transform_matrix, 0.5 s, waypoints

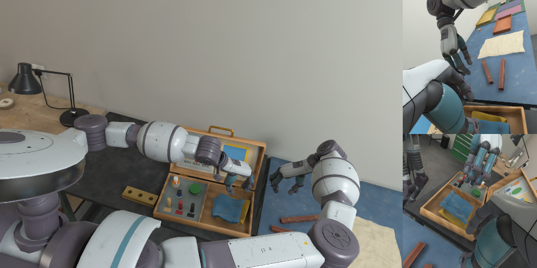R 635 -597 163, -8 2 -100, -3 100 2, 39, tips 21 28 153, 30 88 154, 6 88 155. L 547 -407 203, -4 -13 -99, -52 85 -9, 38, tips 21 -29 153, 30 -87 155, 6 -87 155. Base. Camera -163 -361 1096, 73 13 -67, 25 -97 8
right matrix: -0.996 -0.030 -0.085 0.635 -0.032 0.999 0.015 -0.597 0.084 0.018 -0.996 0.163; gripper: 0.039; thumb: 0.021 0.028 0.153; index: 0.030 0.088 0.154; middle: 0.006 0.088 0.155
left matrix: -0.854 -0.519 -0.039 0.547 -0.510 0.850 -0.132 -0.407 0.102 -0.092 -0.991 0.203; gripper: 0.038; thumb: 0.021 -0.029 0.153; index: 0.030 -0.087 0.155; middle: 0.006 -0.087 0.155
base: 0.000 0.000 0.000

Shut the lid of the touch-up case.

right matrix: -0.996 -0.032 -0.086 0.639 -0.032 0.999 0.004 -0.625 0.086 0.007 -0.996 0.166; gripper: 0.040; thumb: 0.022 0.028 0.153
left matrix: -0.614 -0.785 -0.087 0.614 -0.752 0.614 -0.239 -0.363 0.241 -0.081 -0.967 0.247
